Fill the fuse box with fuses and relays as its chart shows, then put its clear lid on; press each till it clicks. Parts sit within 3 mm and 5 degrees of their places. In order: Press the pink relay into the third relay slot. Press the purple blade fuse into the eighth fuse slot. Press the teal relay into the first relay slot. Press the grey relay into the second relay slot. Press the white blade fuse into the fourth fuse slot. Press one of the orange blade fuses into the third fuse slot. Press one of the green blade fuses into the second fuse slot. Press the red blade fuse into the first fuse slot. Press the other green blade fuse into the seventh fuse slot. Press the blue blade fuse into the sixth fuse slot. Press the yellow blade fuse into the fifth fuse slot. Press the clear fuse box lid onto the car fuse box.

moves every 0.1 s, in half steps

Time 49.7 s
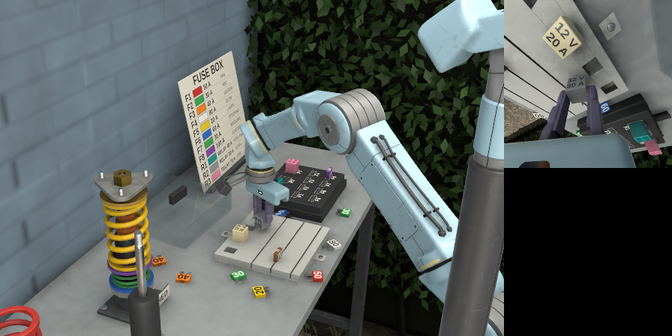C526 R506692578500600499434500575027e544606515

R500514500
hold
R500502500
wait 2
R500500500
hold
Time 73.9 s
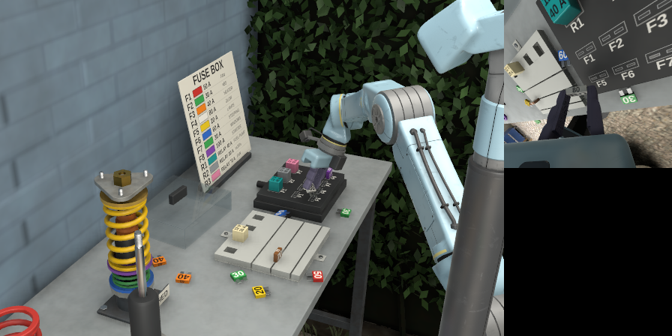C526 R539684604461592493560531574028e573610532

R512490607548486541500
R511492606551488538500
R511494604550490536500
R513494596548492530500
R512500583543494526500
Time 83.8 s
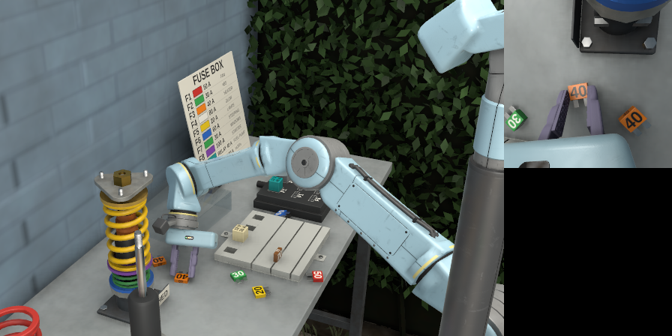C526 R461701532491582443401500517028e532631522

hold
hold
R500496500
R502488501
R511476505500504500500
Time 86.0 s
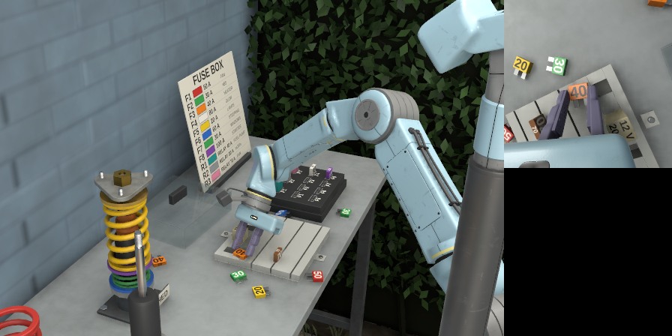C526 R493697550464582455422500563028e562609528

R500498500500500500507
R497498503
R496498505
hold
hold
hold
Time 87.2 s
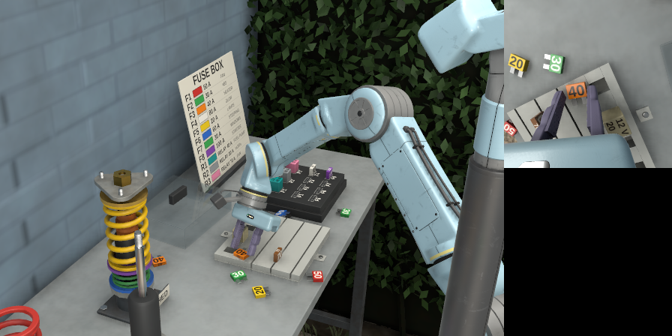C526 R493696550473590466422500563035e558606523

R498496499542500465500
R500494500548500461500
R501496498550500458500
R502498501550500458500
R502502501552500458500
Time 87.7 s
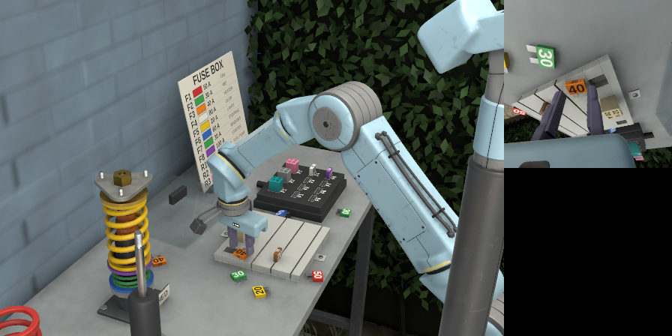C526 R493695551508599510422500563035e539598502

R502506501552500458500
R498508499546500462500
R500504500537500468500e438528440
R502502501527500476500
R500502500517500485500
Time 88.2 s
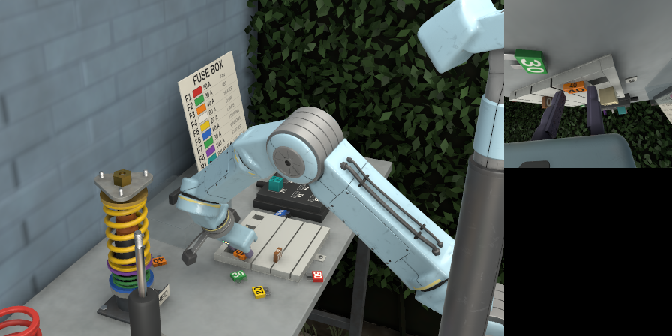C526 R493696551534584543422500563035e522604483

R500502500509500493500
hold
hold
hold
R501502498
R501504498
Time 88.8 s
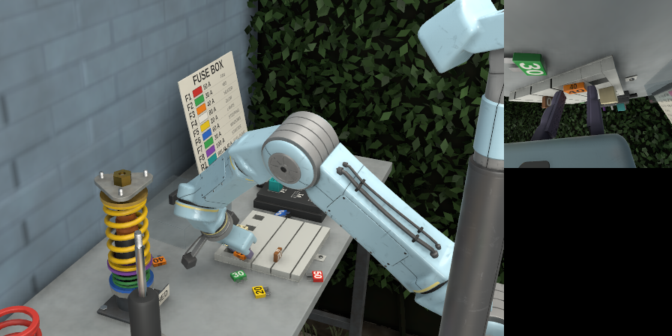C526 R493696550536582545422500563035e520605481

R500506500
hold
R500502500
R500500500500500500465
hold
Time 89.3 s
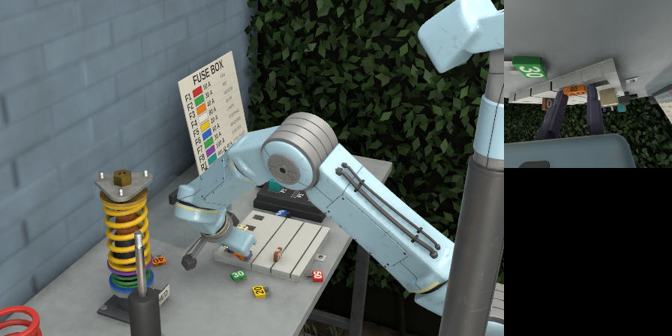C526 R493697550536582545422500563029e519606481

hold
hold
hold
hold
hold
hold
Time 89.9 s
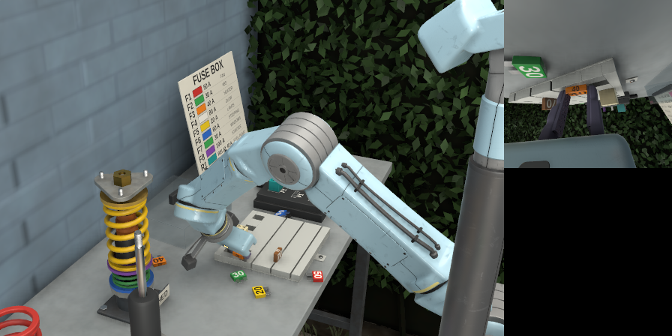C526 R493697551536582545422500563028e519606481

R500496500
R500488500
R504474506500504504500
R509464515499510513500
R523460533494522521500
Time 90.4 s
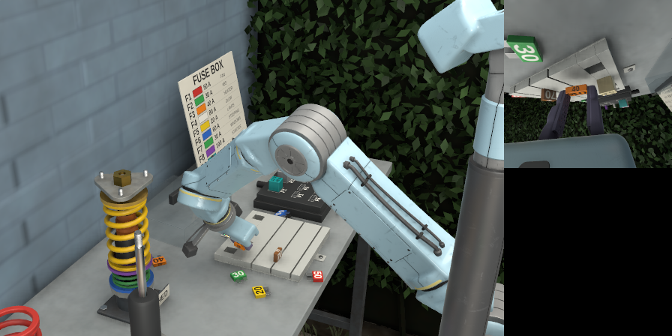C526 R494691553533585542426495567028e523602482

R535462551488534530500
R543468565483540536500
R545474570481540540500
R547478575481540542500
R547482575483540543500
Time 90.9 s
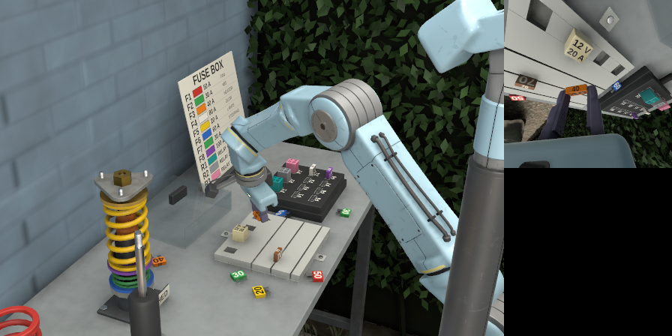C526 R506683571512598518459488591028e539597500

R548486578484538545500
R547488580487536547500
R547490580489534547500
R547490580491534548500
R548492584493532549500
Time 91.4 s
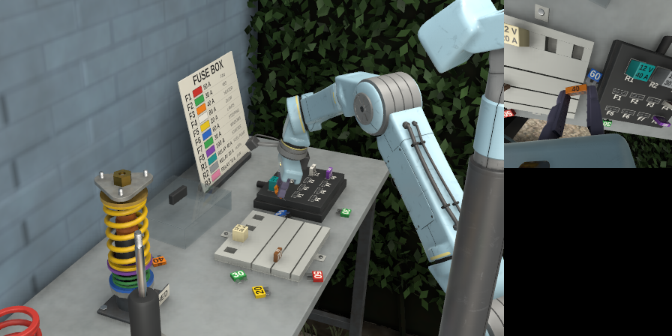C526 R519680594472596509497490599028e560599518

R548494584496530548500
R549496587500530548500
R551498588504530549500
R551500588506528550500e594544551
R551502588506526548500e592552549
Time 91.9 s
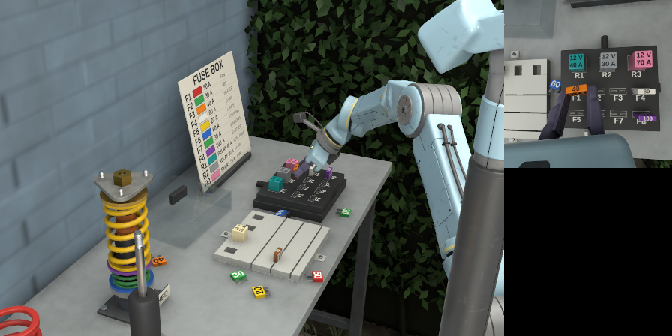C526 R532678618436574522528496596028e583608533

R545508579507522542500
R538516565508520533500
R524524542504514521500
R509528519502506512500
R501524507
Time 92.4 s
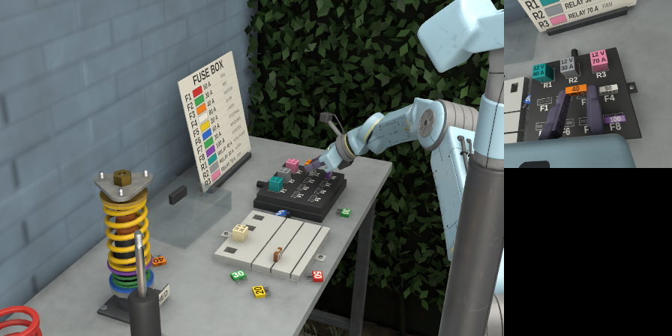C526 R539683630425557533540500591028e597620541

R501516503
R498508499
hold
hold
hold
R500504500
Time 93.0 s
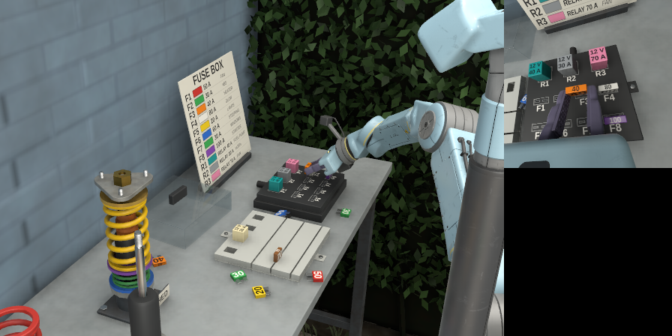C526 R539685630425557533540500592028e597622542

R499508502
R497510501
R498510499
R500510500
R502512501
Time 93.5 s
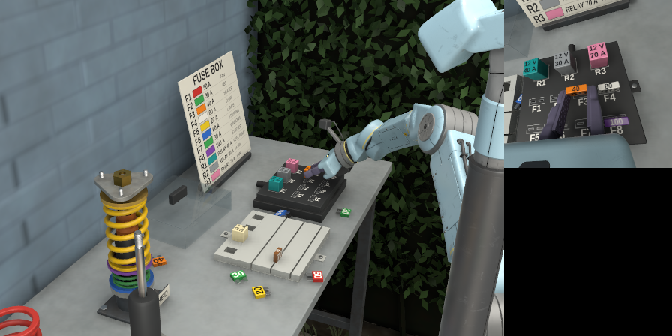C526 R539688631425557533540500592028e597623543

R500512500
R500512500
R500514500
R500518500
R500516500499500497500
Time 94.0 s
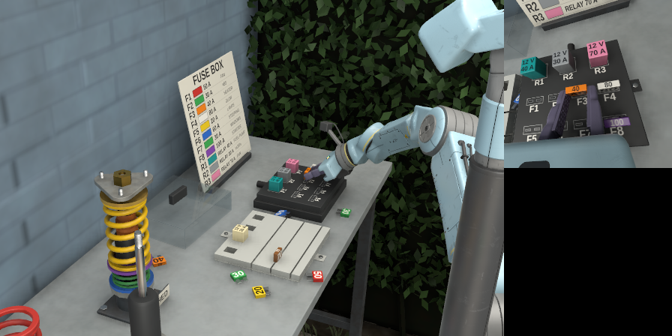C526 R539689631424556533540500592028e598624543

hold
hold
R500516500
R500522500
R500526500
R500530500
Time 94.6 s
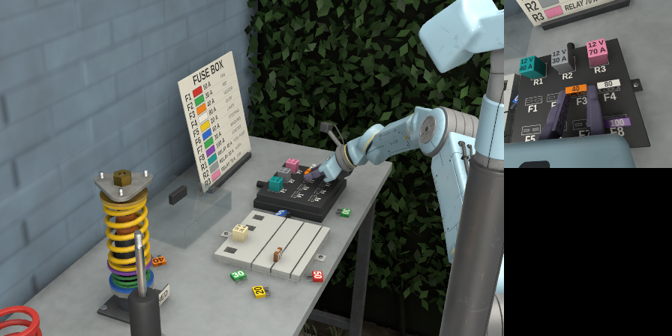C526 R539689631424556533540500592028e598625543

R500536500
R500540500
R498544499
R498548499
R498548499
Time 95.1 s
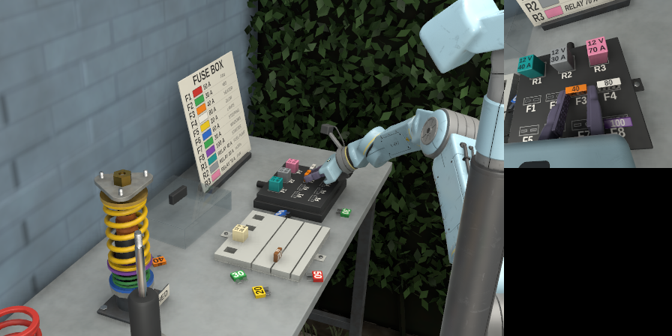C526 R539691631423555533540501592028e599627544

hold
hold
R500520500
R500504500497500492510
R500500500499500493507
hold
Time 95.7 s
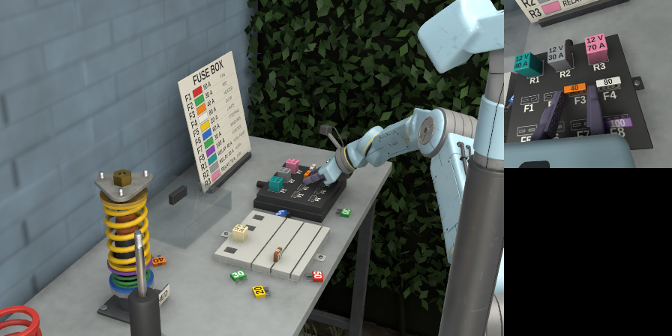C526 R539691631425557533540500592038e598626544

R498496499
hold
hold
R500500500
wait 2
R500494500
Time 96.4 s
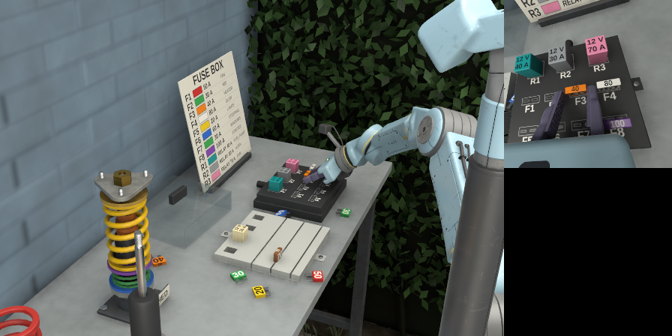C526 R539691631425558533540500591035e597625543

R500486500
R500472500
R501460498503496499504
R506460490521482487500
R513470479538468475500
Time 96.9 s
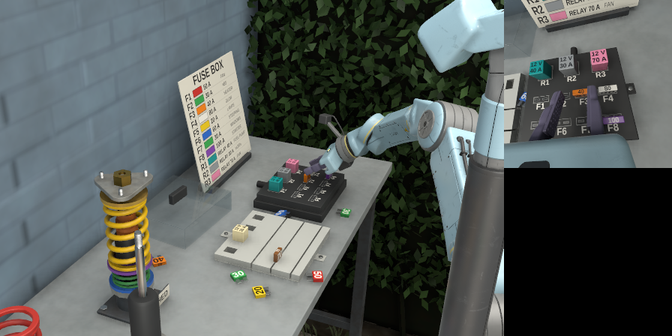C526 R540683630426558533535492593039e597620541

R515480474546458471500
R514488471549456470500
R513494473550454468500
R514496471548454468500
R516500472547454470500
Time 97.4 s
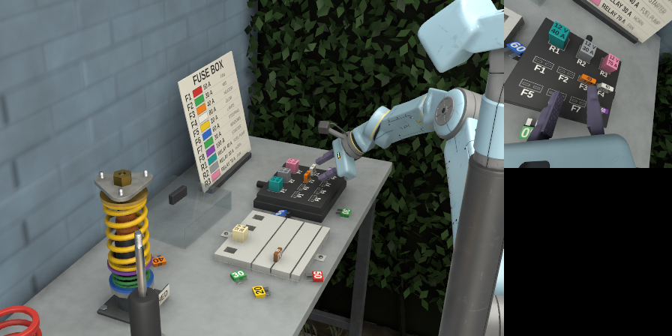C526 R544680622430564531487446583039e603612536

R516500472546452471500
R513500473544452471500
R511500472544450471500e529490488
R513504473544450471500
R516506472544450471500
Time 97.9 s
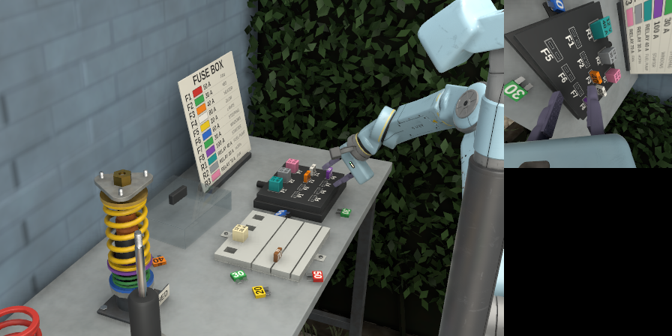C526 R548680615435570529440429536039e611609533

R514504471542448472500
R515506474542446472500
R515508474541448474500
R514508471541446474500
R514510471539446473500
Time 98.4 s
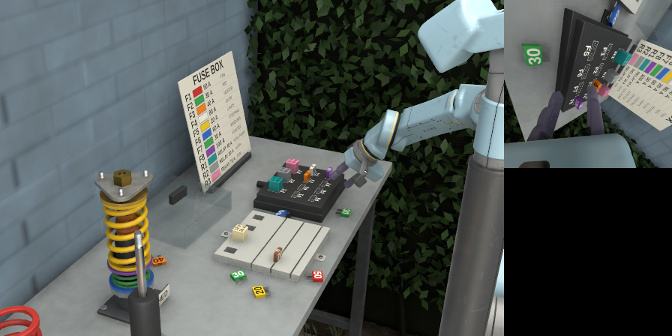C526 R552682607439575526421446473039e618607529

R513512473539444473500
R513514473538444475500
R516518472537444474500
R516524472537444474500
R512528475533448477500
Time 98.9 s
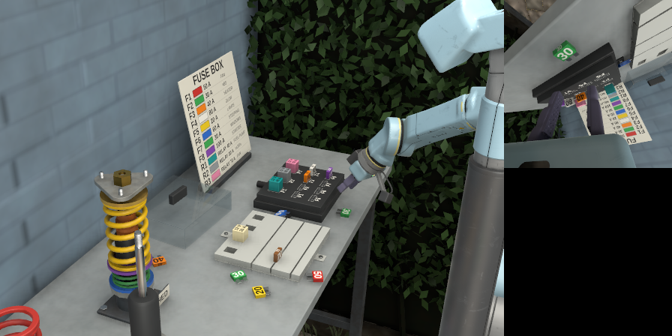C526 R556686599446580524442484420039e624607527

R509532482524460484500
R505532489515476491500
R502526494506490496500
R502516496501498498500
R500508500
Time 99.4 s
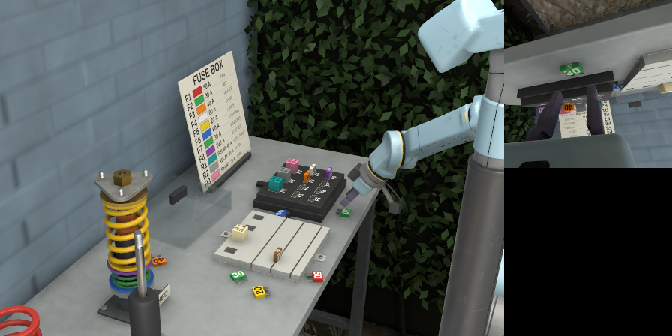C526 R558694597448582523459500409039e626610529

R500502500500500500500
hold
R500500500
hold
R502504501500498500500
R503510499500494500500
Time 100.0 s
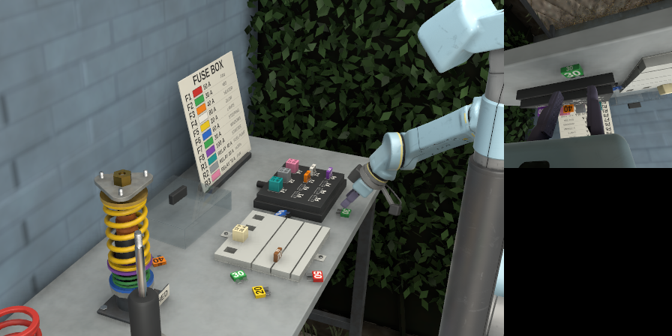C526 R558695597447582523461500408039e626610529

R504520500500492500500
R505526498500490500500
R505526498
R503522499
R500516500
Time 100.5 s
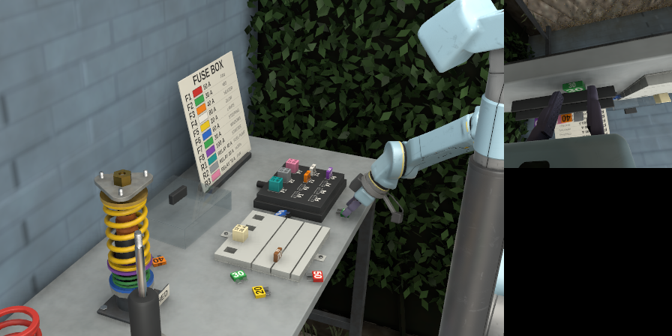C526 R559701596446582520466500406039e629615531

R502510501
hold
R501502503
R501500503500500500461
hold
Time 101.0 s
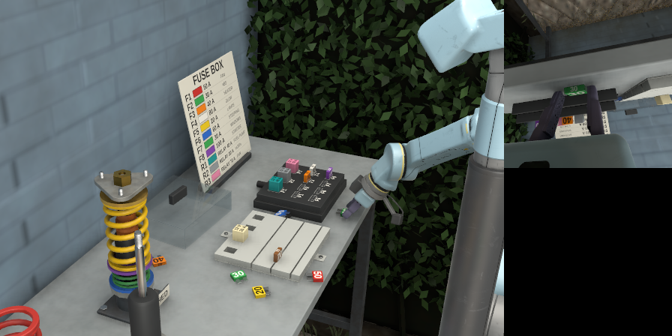C526 R559702597446582520466500406032e629616532

hold
hold
hold
hold
hold
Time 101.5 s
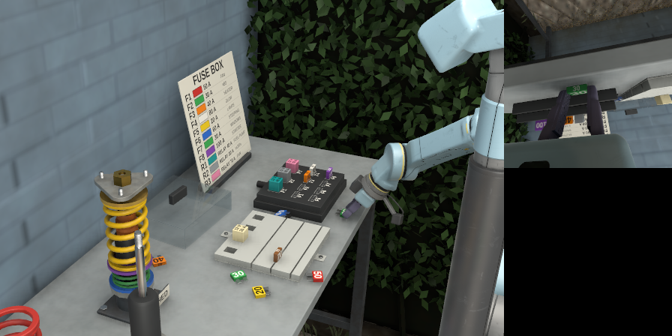C526 R559702597446582520466500406028e629616532

hold
R500494500
R500486500
R497472501497504503500
R496458505491514505500
R489452511480532511500
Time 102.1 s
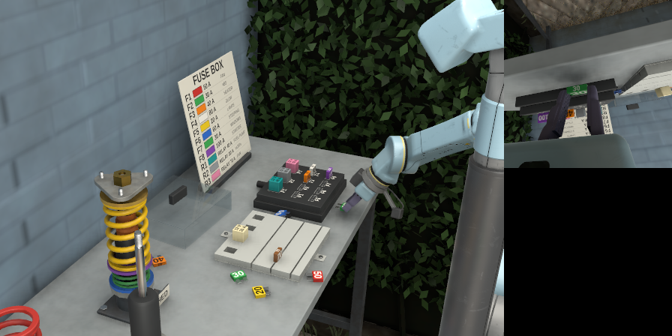C526 R559696597446582520461496408028e628613530

R483452515471548518500
R482458518465556522500
R481466520462556523500
R481474520460556523500
R481480520460556523500
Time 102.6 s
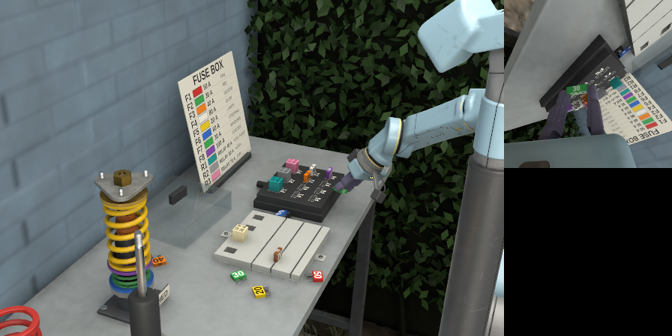C526 R554685602441577522427460445028e622608529

R479482520460556525500
R481484520460556525500
R484486519460554525500
R481488520459554526500
R481490520456554527500
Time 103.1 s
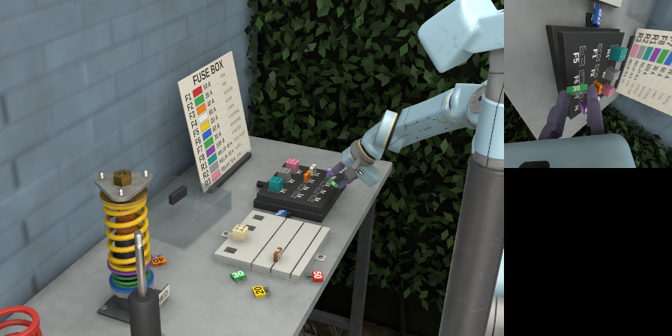C526 R548681607436572526427432508028e614606530

R481490520456552527500
R482492518456550527500
R482494518456550527500
R482494518454550527500
R481496520454548529500e479508509
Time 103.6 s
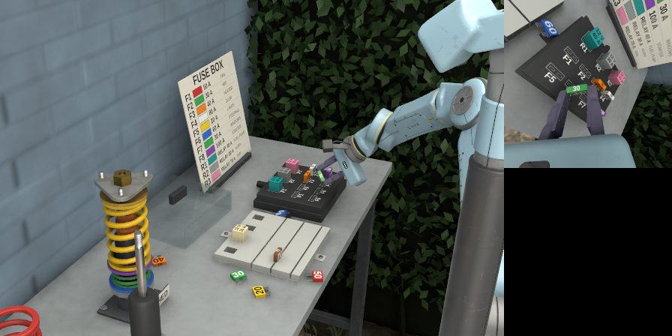C526 R543679613431567529464434566028e607607532

R481496520454548529500e481510509
R483500521454548529500
R482502518454546529500
R482504518453546530500
R482506518452544532500
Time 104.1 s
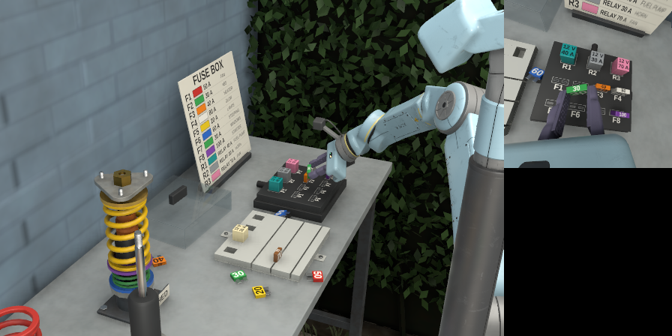C526 R538678618427561532516470594028e601609534

R482512518454540529500
R488524514466530521500
R493530506482516512500
R499524502493508506500
R500514500
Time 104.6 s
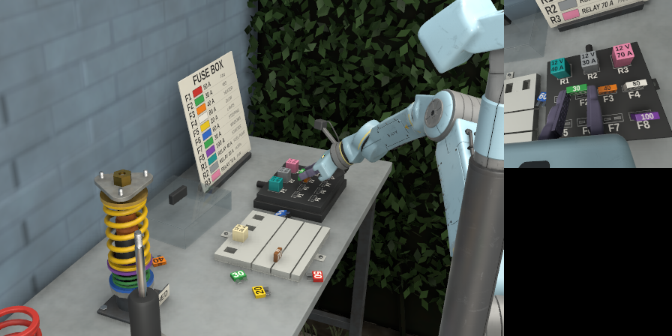C526 R535684621425557533541500591028e598614538

R500506500
hold
hold
hold
R500502500
R503504499500498500500
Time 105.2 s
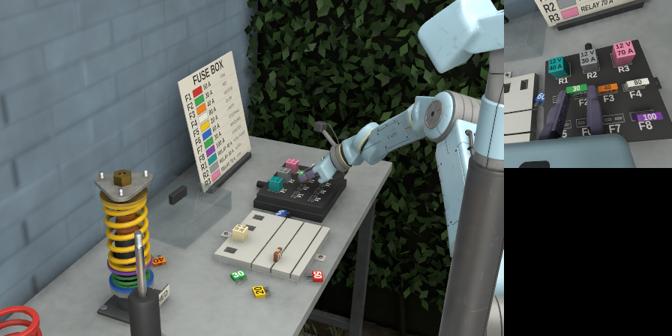C526 R535685621425557533541500591028e598615538

R503506499
R500506500
R497508501
R500510500
R500512500
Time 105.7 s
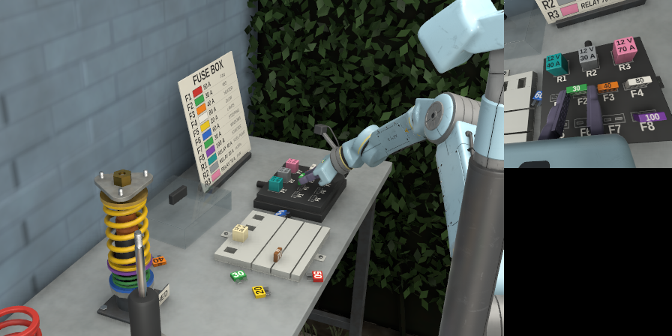C526 R535687621425557533540500592028e598616539

R500514500
R500514500
R500518500
hold
R497514501499500497500
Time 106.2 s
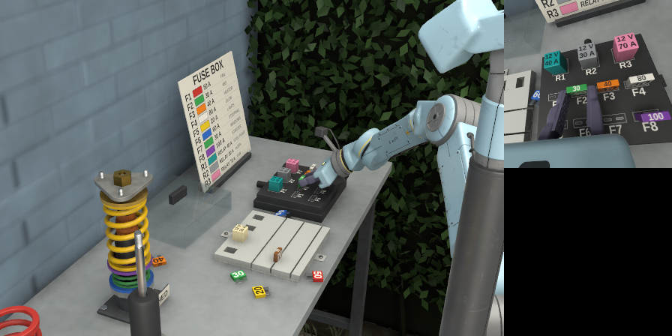C526 R535688621424556533540500592028e599617539

hold
hold
R499516502
R499520502
R497526501
R497530501
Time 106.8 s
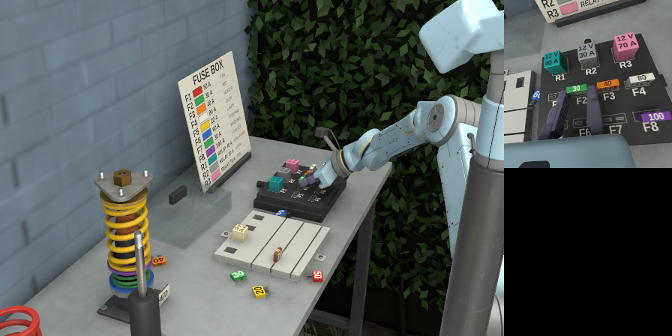C526 R535689621424556533540500592028e600618540

R497534501
R497538501
R497538501
hold
hold
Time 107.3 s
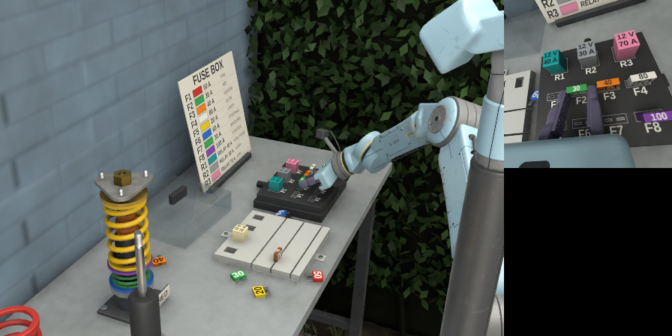C526 R535690621423555533540501592028e600619540

hold
R497516501
R499502502499500493510
R499498502500500496507
hold
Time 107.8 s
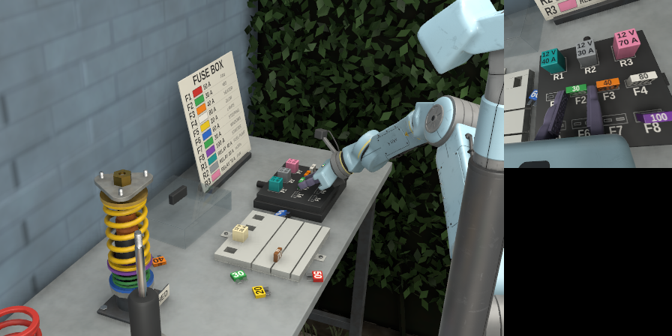C526 R535690621424557533540501592035e599618540

R498498499
hold
R500500500
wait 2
R507498499
R513494495501500498500
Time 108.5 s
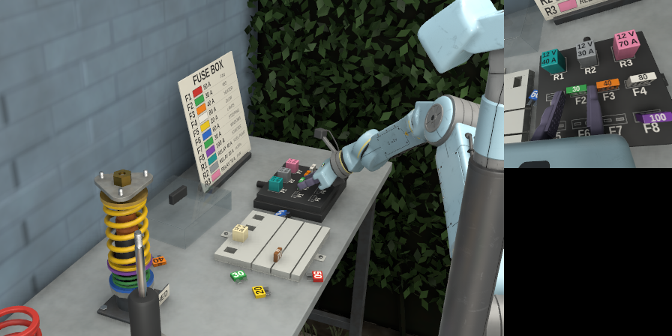C526 R536690621425557533540500592035e599617539

R518488488504496495500
R520482478508492490503
R513482462520480478500
R500482448533466466500
R493488443538458459500
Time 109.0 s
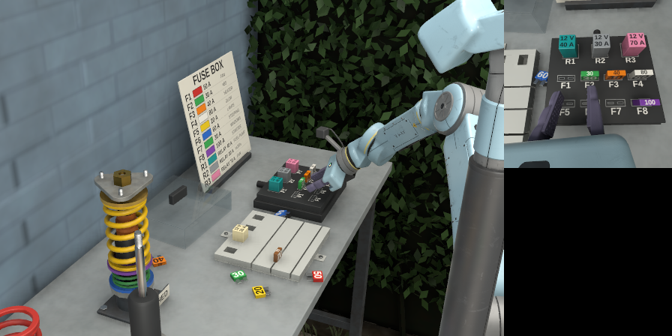C526 R539685613430564532524480595038e601608533

R496492440539454458500
R495496439537452457500
R496498440535450458500
R496498440530448458500
R496500440529448460500
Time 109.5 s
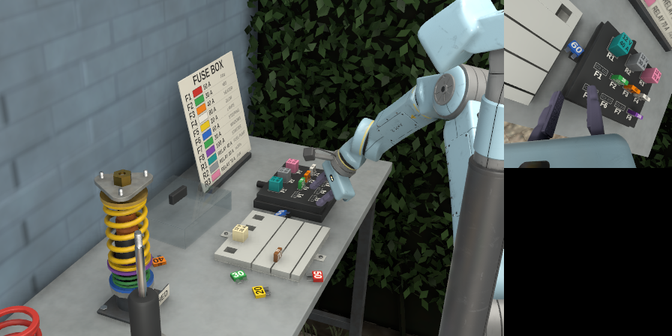C526 R538684596444579527467449579038e596596523

R495500439527446461500
R496500440525444460500
R496500440522442462500
R496502440519440465500
R496504440516440466500
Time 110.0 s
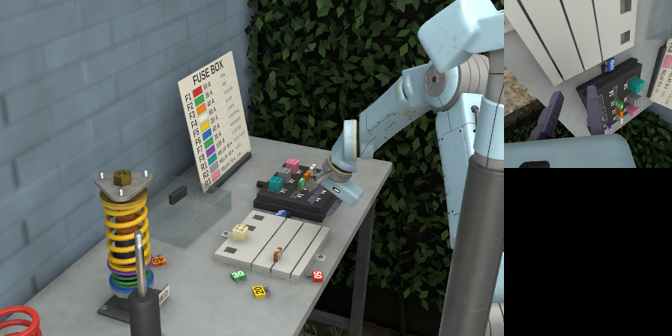C526 R537684579462590522417456534038e588587513

R495504438514438465500e476480469
R495502438512436466500
R498504441509436467500
R496504440507436468500
R496506440506436470500
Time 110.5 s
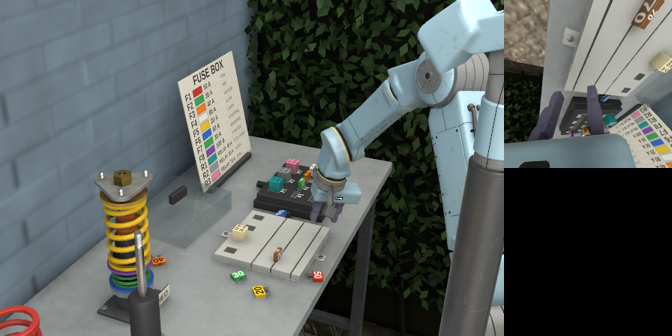C526 R537685563481597514405485473038e582582505

R497506438503434471500
R497506438499432471500
R497506438496432472500
R497508438494432472500
R496510440491434475500
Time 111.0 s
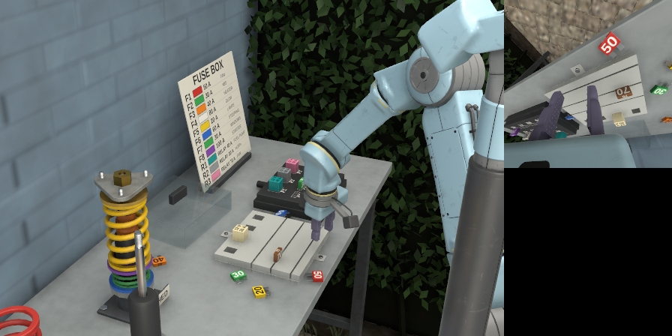C526 R536687546501600508440507420038e577580499

R496512440486434475500
R497514443486436477500
R497518445485440479500
R499522456486452486500
R499526471489468489500
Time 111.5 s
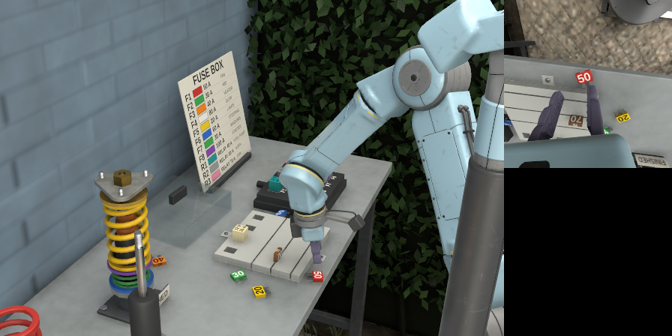C526 R536691531518598501494502400038e572581500

R500522485493484495500
R498514495498496499500
R500506500
hold
hold
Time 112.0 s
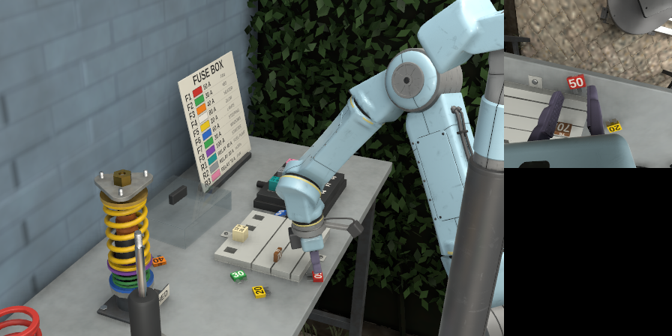C526 R536695529521598500501500400038e570583502

hold
R501504503
R503512503500498500500
R503520503
R504526502500498500500
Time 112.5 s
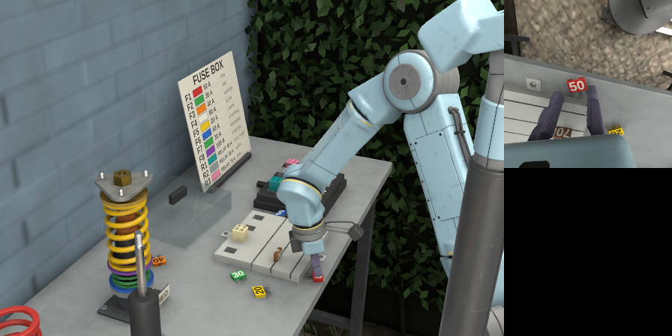C526 R536698529521598500502500400038e569584503

R504526502
R502520501
R500514500
R500510500
hold
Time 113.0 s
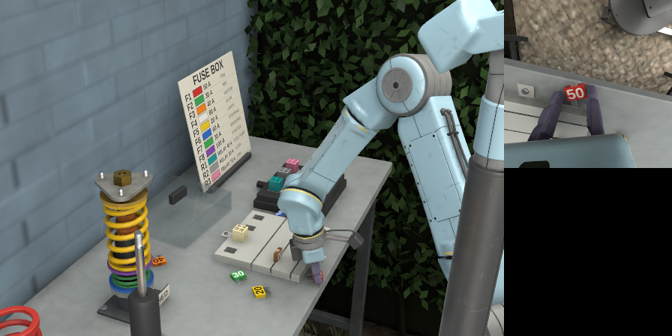C526 R536702530521598500502500400038e567586506

R501502503
R501500503500500500462
hold
hold
hold
